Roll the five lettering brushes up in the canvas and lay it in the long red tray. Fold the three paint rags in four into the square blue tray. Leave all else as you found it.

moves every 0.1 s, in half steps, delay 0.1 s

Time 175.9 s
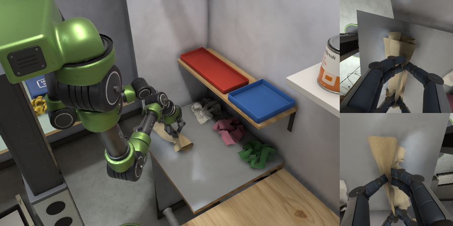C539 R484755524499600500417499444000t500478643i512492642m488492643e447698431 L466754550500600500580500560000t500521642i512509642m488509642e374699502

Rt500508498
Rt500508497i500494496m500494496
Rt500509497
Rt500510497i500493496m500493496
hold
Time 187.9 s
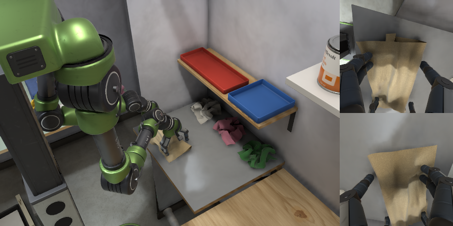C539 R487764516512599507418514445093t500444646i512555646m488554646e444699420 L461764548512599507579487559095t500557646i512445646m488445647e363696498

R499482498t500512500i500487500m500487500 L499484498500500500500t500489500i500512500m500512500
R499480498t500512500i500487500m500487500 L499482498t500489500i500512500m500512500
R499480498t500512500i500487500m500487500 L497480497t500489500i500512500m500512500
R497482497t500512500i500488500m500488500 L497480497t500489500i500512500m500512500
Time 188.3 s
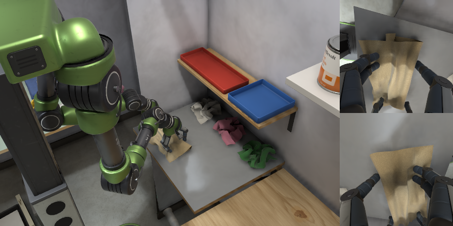C539 R487761516512599507418513445064t500459646i512540646m488539646e444699419 L461761548511599507579487559068t500544646i512459646m488459647e363696498

R494482496498500501500t500512500i500488500m500488500 L494482496t500489500i500512500m500512500
R492482494499500503500t500512500i500488500m500488500 L494482494499500503500t500488500i500512500m500512500
R492484494t500512500i500488500m500488500 L491484493t500487500i500512500m500512500
R489486493499500503500t500512500i500488500m500489500 L491486493499500503500t500487500i500512500m500512500
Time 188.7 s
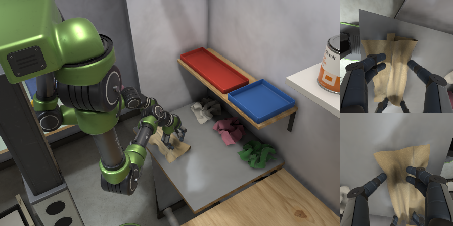C539 R486758516510599506418512445031t500475646i512524646m488523646e444699419 L460758547510599506580488559035t500527646i512475647m488475647e362696497

R488488491497498503500t500504499i500498500m500498500 L488488491499500503500t500490499i500508500m500508500
R487490492t500513495i500491497m500491497 L486492490499500503500t500490497i500507498m500508498
R484492491t500502500i500498500m500499500 L486492490499500503500t500496500i500503500m500503500
R483494489499500503500t500508498i500493499m500494499 L483494489499502503500t500495499i500504499m500504499
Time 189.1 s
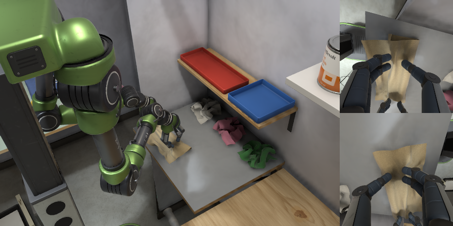C539 R484757515509599505418510444015t500485643i512517645m488517645e444699418 L458757546509599506580489559018t500518644i512482646m488483646e361695497

R483496489499500503500t500498502i500500501m500500501 L483496489499502503500t500488495i500510497m500510497
R483496489499498503500t500503500i500498500m500498500 L483498489497502503500t500499500i500501500m500501500
R483498489497498503500t500510496i500492497m500492497 L486498490t500494498i500505499m500505499
R483500489t500501500i500499500m500499500 L486498490499500503500t500506503i500496502m500496502
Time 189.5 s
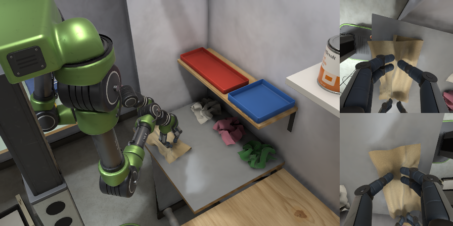C539 R482756513508600504418509443009t500488643i512514645m488514645e443700417 L456756544508600504580491559008t500512643i512487645m488487645e359695496

R483500489t500495502i500502501m500502501 L485498488499500503500
R483500489499498503500i500504502m500504502 L483500489499500504500
R483500489 L483502489
R484502491499498503500i500501501m500501501 L483502489499500503500
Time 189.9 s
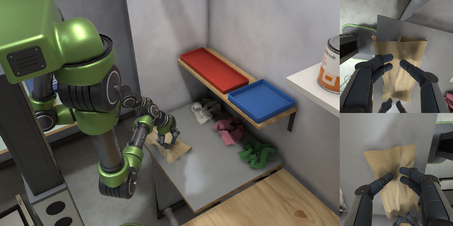C539 R479757511506600503419507442015t500484645i512515646m488515646e443700415 L453757543506600504581493559015t500516645i512484646m488485646e357694496

R484504491499500503500 L483502489499500503500
R484504491499500503500 L484504491
R485504488499500503500 L484504491
R485504488 L486504490499500503500
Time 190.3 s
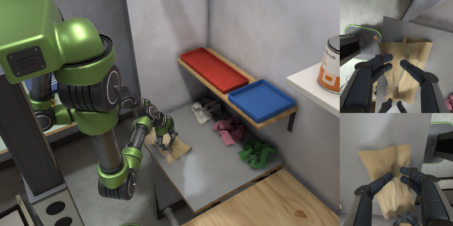C539 R477757510505600502419505442015t500484645i512516647m488516647e443700414 L451757541505600503581494559015t500517645i512484646m488485647e356693495

R485504488499498503500 L486504490
R484504491 L486504490
R487504492 L487504492
R489504493 L489502493
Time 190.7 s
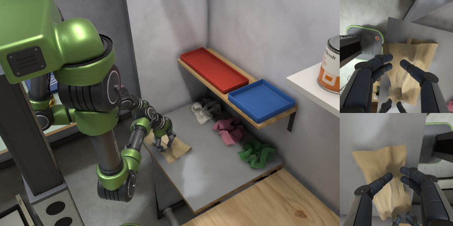C539 R474758509504600502419504441015t500484645i512516647m488516647e442700412 L449758540504600503581495559015t500517645i512484646m488485647e354693494

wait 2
R497500499 L497500497
hold
L499500498
hold
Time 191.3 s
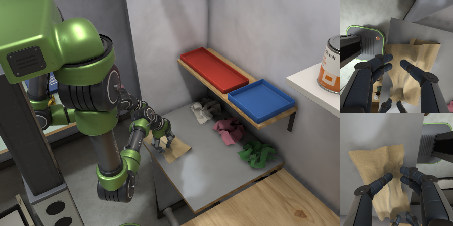C539 R474758508504600502419504441015t500484645i512516647m488516647e442700412 L448758540504600503581495559015t500517645i512484646m488485647e353692494

R499500498 L499502498498500501500
R501506497499502503500 L497508499499500503500
R501516496 L497516497497500503500
R502522495498504505500 L497522497498500505500
R502526495498504505500 L497526497498498505500
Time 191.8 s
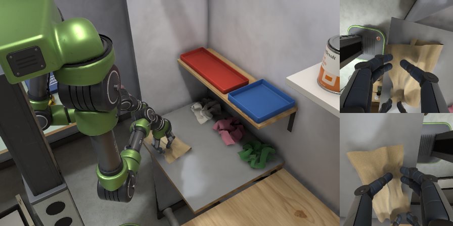C539 R474761508503600501418503442015t500484645i512516647m488516647e442700412 L448760539502600501581497559015t500517645i512484646m488485647e354693494

R502526495498504505500 L497526497498498505500
R501524496498504505500 L498526494
R501518497 L498518494499498503500
L499510496
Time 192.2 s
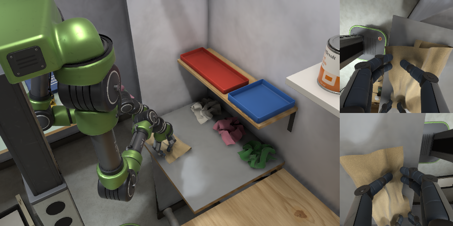C539 R474764507500600500417500444015t500484645i512516647m488516647e443700414 L448765539500600500580500560015t500517645i512484646m488485647e355693495

hold
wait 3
R499500498 L497500499
R497502499 L497502499
L497504499
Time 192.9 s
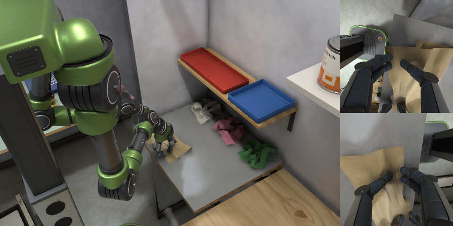C539 R474765507499600500417499444015t500484645i512516647m488516647e443700414 L448765539500600500580500560015t500517645i512484646m488485647e355693495

R497502499 L499506498
R499502498 L499506498
L499506498
hold
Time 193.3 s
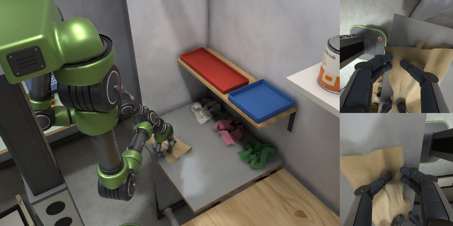C539 R474766507500600500417499444015t500484645i512516647m488516647e443700414 L447766539500600500580500560015t500516645i512484646m488485646e355693495

Lt500501501
hold
Lm500499501
Lt500502501
Li500500501
R499500498t500504500i500495500m500495500 Lt500496500i500504500m500504500
R499502498 Lm500505500
R500504500t500505500i500495500m500495500 L499504498t500495500i500505500m500505500
Rt500505500i500495500m500495500 Lt500496500i500504500m500504500
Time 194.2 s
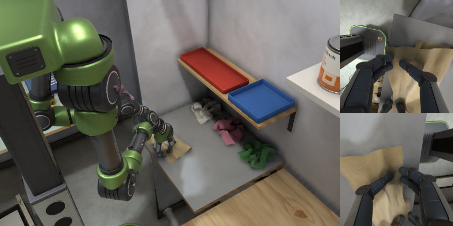C539 R474766507500600500417499444008t500487645i512512647m488512647e443700414 L448766539500600500580500560008t500513645i512487646m488488646e355693495

Rt500504500i500495500m500495500 Lt500496500i500504500m500504500
Rt500504500i500495500m500495500 Lt500496500i500504500m500504500
Rt500504500i500495500m500495500 Lt500496500i500504500m500504500
Rt500504500i500495500m500495500 Lt500496500i500504500m500504500
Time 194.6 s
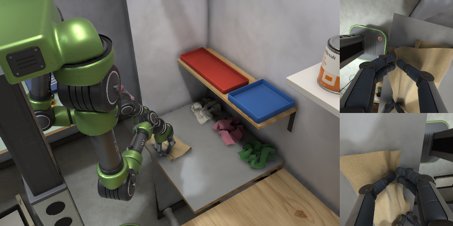C539 R474766507500600500417500444000t500492645i512507647m488507647e443700414 L448766539500600500580500560000t500508645i512492646m488493646e356693496

Rt500505500i500495500m500495500 Lt500496500i500504500m500504500
Rt500505500i500495500m500495500 Lt500496500i500504500m500504500
R499506496t500505498i500496498m500495498 Lt500495500i500505500m500505500
R499506496t500514493i500489495m500487494 Lt500499499i500501499m500501499
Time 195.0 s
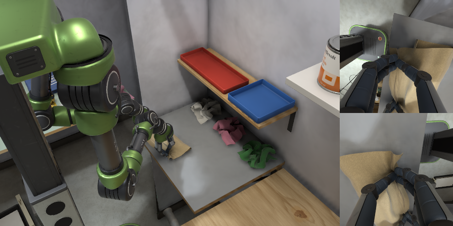C539 R474765508500600500417500444000t500493647i512503648m488505648e443700414 L448765539500600500580500560000t500506646i512495647m488495647e356693496

Rt500522488i500483491m500481490 Lt500490495i500508496m500508496
R499504498t500523487i500483491m500480490 L497504499t500482490i500514493m500514493
Lt500478487i500517491m500518491
Lt500480489m500517492
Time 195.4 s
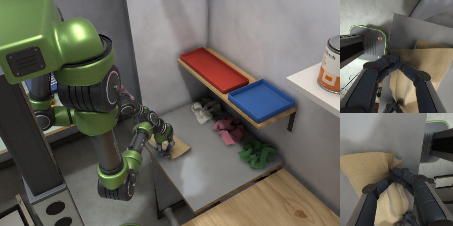C539 R474766507499600500417499444000t500496645i512500646m488504647e443700414 L448766539500600500580500560000t500502644i512497646m488497646e355693495

Rt500521488 L500504500i500516492
hold
R499504498
L497504499
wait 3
R499506498
hold
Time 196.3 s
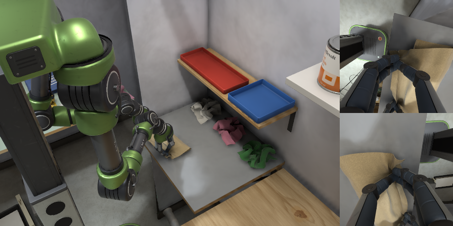C539 R474766507500600500417500444000t500496645i512500646m488504647e443700414 L448766539500600500580500560000t500502644i512498646m488498646e355693495

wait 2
R502500499 L500498500
R503494501 L503492501
R505484502 L505482502
R506476504 L508474504
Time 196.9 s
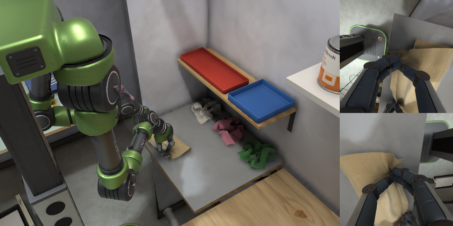C539 R474765508499600500417499444000t500496645i512500646m488504647e443700414 L448765539500600500580500560000t500501644i512498646m488498646e356694496

R506470506 L508468504500502500500
R508470506 L510468505
R510470505 L513468506
R511470507 L513470508
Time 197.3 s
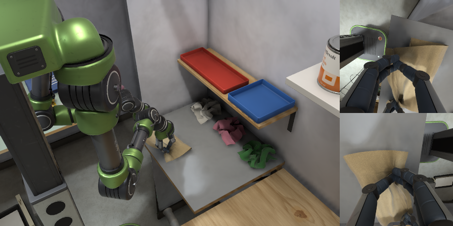C539 R476761509500600499417499444000t500496645i512500646m488504647e443700415 L449761540500600500580500560000t500501644i512498646m488498646e357694496

R512472509 L516472509t500501500i500501500m500501500
R512474509 L514472510500502500500
R512474509 L513474508i500501499m500501499
R511474507 L513476508t500497499i500502499
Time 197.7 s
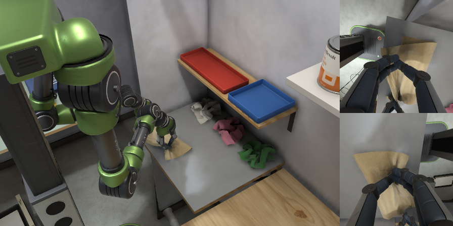C539 R478757510499600500417499444000t500496645i512500646m488504647e443700417 L452756542500600500581500559000t500504645i512497647m488497647e359695496

R510478505 L513478506500502500500t500498499
R508484504 L510482505t500499500i500501500m500501500
Lm500501500
Li500501500
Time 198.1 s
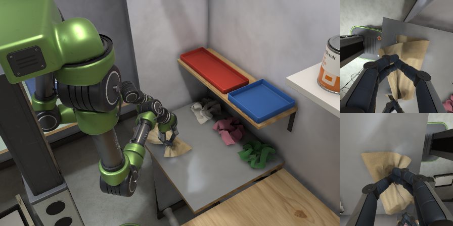C539 R479753511499600500417499444000t500496645i512500646m488504647e444699418 L454753543500600500581500558000t500504645i512496647m488496647e361695497

Lt500501500i500500499m500500499
R499498498
Lt500499500
Lt500498499i500502499m500502499
hold
Li500502500m500502500
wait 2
Lt500499500i500501500m500501500
Lt500499500
Lt500500499
Lt500501500i500500499m500500499
Lt500500499
Lt500498499i500501499m500501499
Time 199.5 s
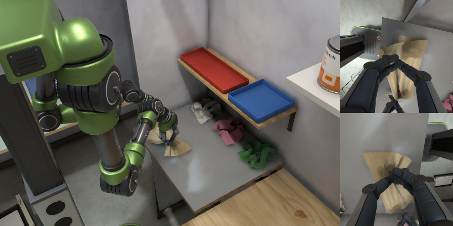C539 R480753511499600500417499444000t500496645i512500646m488504647e444699418 L454753543499600500581501558000t500504644i512496646m488496646e361695497

Lt500497499i500502499m500502499
hold
L495502493500498500500t500502500i500498500m500498500
L492508490t500510501i500491501m500491501
L488516483501496497500t500516501i500485500m500485500
L484520478501494497500t500514501i500486500m500486500
L483524474501492497500i500491500m500491500
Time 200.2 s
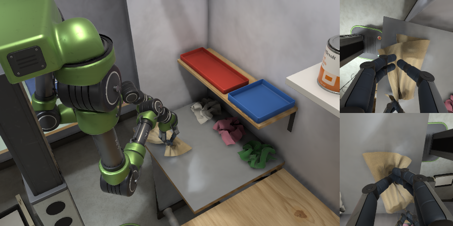C539 R480753511499600500417499444000t500496645i512500646m488504647e444699418 L453754541500600500580500559012t500515645i512487646m488487646e359695497

L485526476501492497500
L486530477501494497500
L489532481501494497500
L490532482499494498500
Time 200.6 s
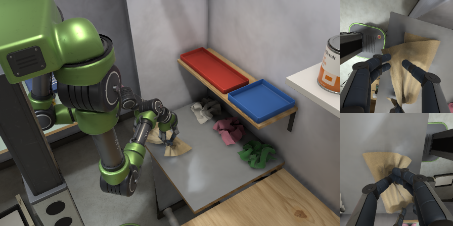C539 R480753511500600500417499444000t500496645i512500646m488504647e444699418 L451759538501600500578499563023t500521646i512480646m488480646e355694497

L493530486
L494528489500496500500
L497522491500496500500
L498514494
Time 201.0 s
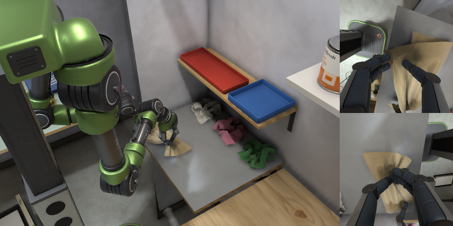C539 R480753511500600500417499444000t500496645i512500646m488504647e444699418 L450764536502600500576499565023t500521646i512480646m488480646e354693498

hold
hold
hold
hold
L499502498
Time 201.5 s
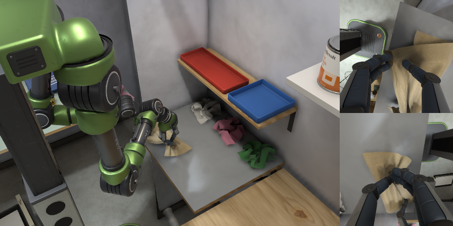C539 R480753511500600500417499444000t500496645i512500646m488504647e444699418 L450765535502600500575499566023t500521646i512480646m488480646e354693498

L499504498
L499506498
L499506498
L497508499
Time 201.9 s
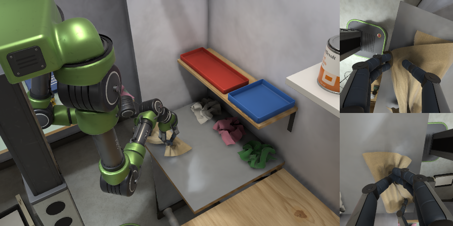C539 R480753511500600500417499444000t500496645i512500646m488504647e444699418 L450766535502600500575499566023t500521646i512480646m488480646e355693499

hold
hold
hold
Lt500495500i500504501m500504501
hold
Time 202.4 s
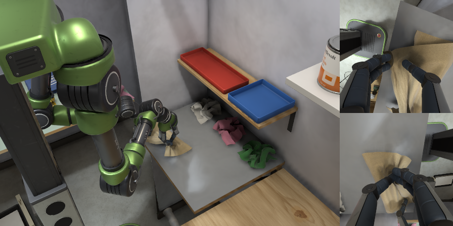C539 R480753511500600500417499444000t500496645i512500646m488504647e444699418 L450766535502600500575498566023t500521645i512481646m488481646e355693499

L497506499t500495500m500504500
Lt500495500i500505500m500505500
L500504500t500495500i500505500m500505500
Lt500495500
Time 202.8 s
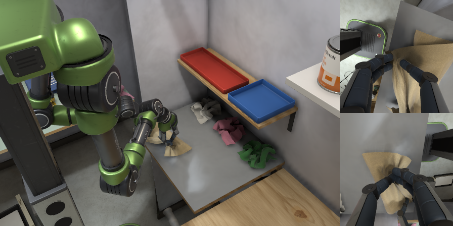C539 R480753511500600500417499444000t500496645i512500646m488504647e444699418 L450766535502600500575498566011t500514645i512486646m488486646e355694499

Lt500495500i500504500m500504500
L497506499t500495500i500504500m500504500
Lt500495500i500504500m500504500
Lt500496500i500504500m500504500
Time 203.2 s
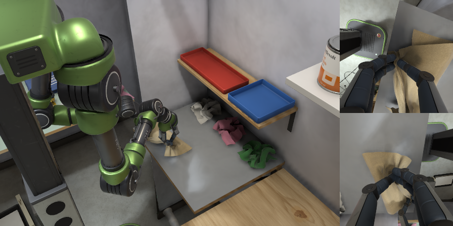C539 R480753511500600500417499444000t500496645i512500646m488504647e444699418 L450766536502600500575498566000t500508645i512491646m488491646e355694499

Lt500496500i500504500m500504500
Lt500501500i500504500m500505500
Li500505500m500505500
Li500505500m500506500
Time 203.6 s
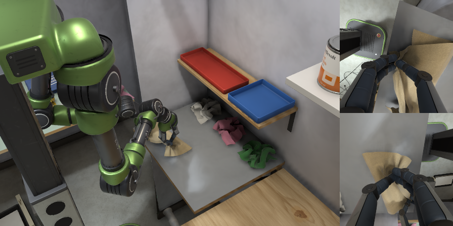C539 R480753511500600500417499444000t500496645i512500646m488504647e444699418 L450766535502600500575498566000t500508646i512494647m488494647e355694499

L497506499t500499500i500505500m500506500
Lt500492497i500505498m500505498
L498506501t500483492i500511494m500511494
Lt500476487i500517490m500517490
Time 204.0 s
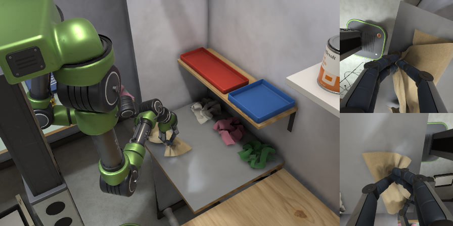C539 R480753511500600500417499444000t500496645i512500646m488504647e444699418 L450766535502600500575498566000t500508645i512497646m488496647e355694499

L497504499m500517491
L497504499i500515492
hold
L497506499
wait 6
R504494499 L498496501501502502500
R508490499 L499486504
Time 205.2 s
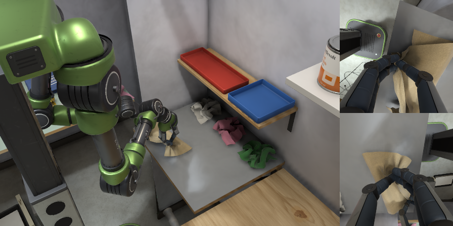C539 R480753511500600500417499444000t500496645i512500646m488504647e444699418 L450766535502600500576498565000t500508645i512498646m488497647e355694498

R513482502 L501472508499504503500
R518478502 L504460511499506503500
R520474502 L507454514
R522474501 L512454515501506502500
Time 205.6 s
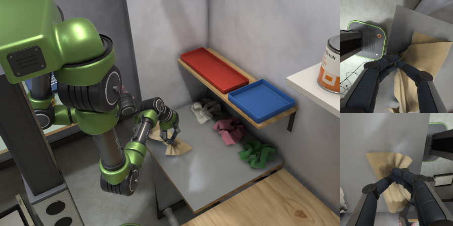C539 R482751512499600500417499444000t500496645i512500646m488504647e444699419 L450762537501600500577500564000t500508645i512498646m488497647e356694498

R522476503 L513456519
R525478504 L515456520501504502500
R525478506 L516460522501504502500
R528480507 L519460523501504502500
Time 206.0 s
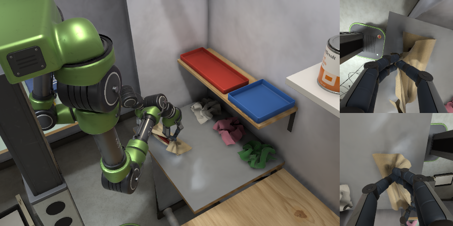C539 R485747513499600500417499444000t500496645i512500646m488504648e445699421 L453754540500600500579500562000t500508645i512498646m488497647e359695498

R530482508 L521462524
R530484508499500498500 L524464526501504502500
R530486508 L526468527
R530488508 L528472526
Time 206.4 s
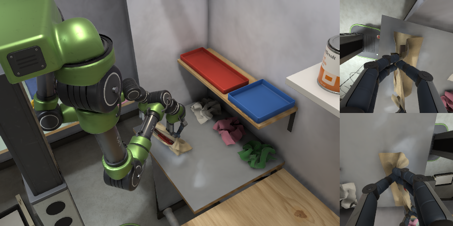C539 R489744515499600500417499444000t500496645i512500646m488505648e447699425 L457748544500600500580500560000t500508645i512498646m488497647e365697499

R530490508 L531474527
R530492508 L531476527500502500500
R532494508 L533478529
R532496508 L533482529
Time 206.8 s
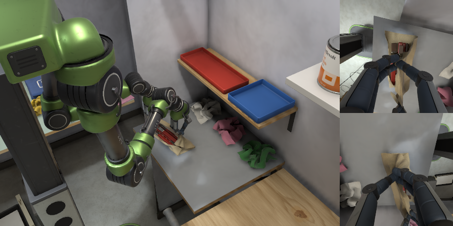C539 R495742518499600500417500444000t500496645i512500646m488505648e449698428 L464744548500600499581500559000t500508645i512498646m488497647e372698501

R533498510 L535486528
R531500510 L538490529503500501500
R531502510 L540494529
R531502510 L540498529
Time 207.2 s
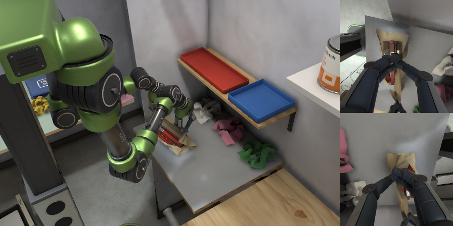C539 R499742520499600500417500444000t500496645i512500646m488505648e451697432 L469742552500600500581500559000t500508645i512498646m488496647e379699505

R531502510 L537500527
R529504509 L535500526
R524504507 L529500522
R518502504 L523500517
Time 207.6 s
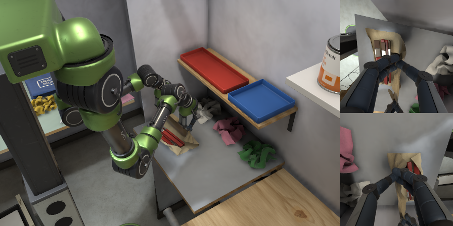C539 R503742523499600500417500444000t500496645i512500646m488505648e453696435 L476742556500600500581500558000t500508645i512498646m488496647e386700508

hold
L505500507
hold
hold
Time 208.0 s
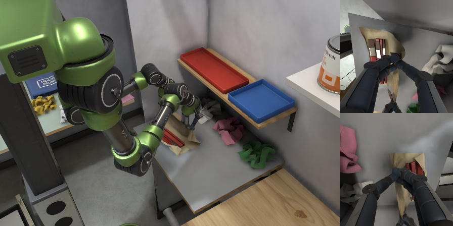C539 R505743524500600500417500444000t500496645i512500646m488504648e453696436 L478742558500600500581500558000t500508645i512498646m488496647e388700509

hold
L496500501
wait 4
R508506497 L502504506
R513512502 L510510509
R522518509 L520516514
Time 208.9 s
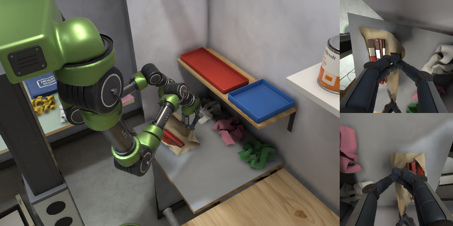C539 R505743524500600500417500444000t500496645i512500646m488504648e454696437 L479742558500600500581500558000t500508645i512498646m488496647e388700509

R526522514 L527522518
R531526517 L533524520
R531528517 L533526520
R531528515 L533528520
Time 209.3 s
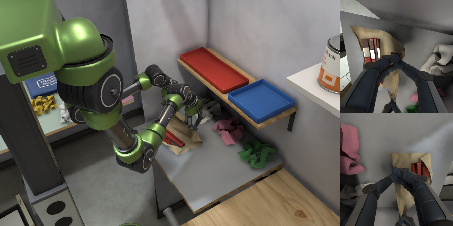C539 R509746527500600500417500444000t500496645i512500646m488504648e456695440 L484746561500600500581500558000t500508645i512498646m488496647e393699512

R528530514 L530530519
R526530514 L530530519
R525534512 L527532518
R525534512 L527534518
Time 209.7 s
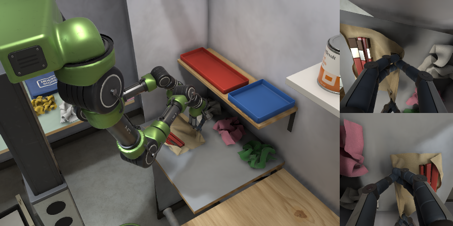C539 R514751530500600500417499444000t500496645i512500646m488504648e459693444 L489751564499600500581500559000t500507645i512498646m488496647e398699514

R525536510 L527536516
R522538509 L524538515
R520540508 L521540512
R515540505 L517540511
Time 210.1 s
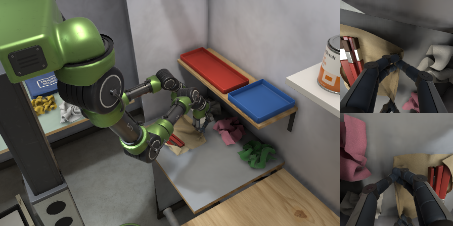C539 R518757532500600500417499444000t500496645i512500646m488504648e462691448 L493757567499600500581501559000t500507645i512498646m488496647e403698517

R510538503 L513538508
R506534500 L508532506
R504528499 L506526504
L503516501
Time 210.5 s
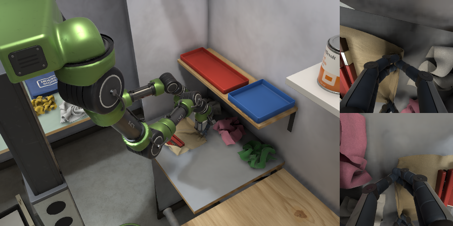C539 R520763533500600499417499444000t500496645i512500646m488504648e463690450 L496763568499600500581500559000t500507645i512498646m488496647e405697518

hold
hold
hold
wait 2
Rt500515491i500491494m500486492 Lt500484491i500510494m500512493
